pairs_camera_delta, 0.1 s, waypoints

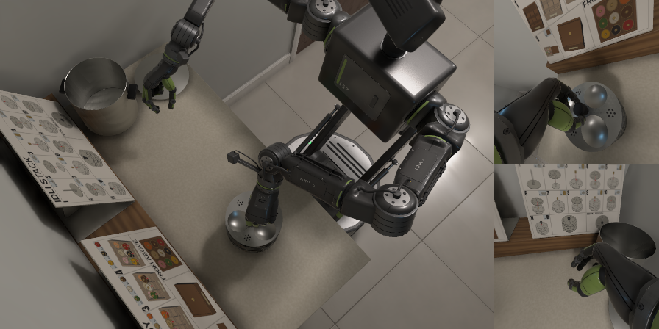R -245 -170 1312, 11 80 59, -98 20 -8, 25, tips 15 27 124, 23 66 125, 6 67 125, -10 40 66, -21 39 59. L 21 139 1226, -1 33 95, 29 -90 31, 13, tips 15 -26 124, 17 -65 125, 6 -43 70, -10 -40 62, -21 -39 56. Base. Camera 1349, 2 -37 -93

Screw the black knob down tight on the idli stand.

R: position x=+0 y=+1 z=+0 grip=+1 index index_x=+0 index_y=+0 index_z=+0 ring ring_x=+0 ring_y=+0 ring_z=-1 little little_x=+0 little_y=+0 little_z=-1 | L: position x=-2 y=+0 z=+0 rotation rx=-0.3 ry=+6.0 rz=+15.7 grip=-13 thumb thumb_x=+4 thumb_y=-30 thumb_z=-11 index index_x=+3 index_y=+27 index_z=-11 middle middle_x=+0 middle_y=+0 middle_z=-1 ring ring_x=+0 ring_y=+0 ring_z=-1 little little_x=+1 little_y=+0 little_z=-2 | base forward=+0 left=+0 turn_left=+0.0
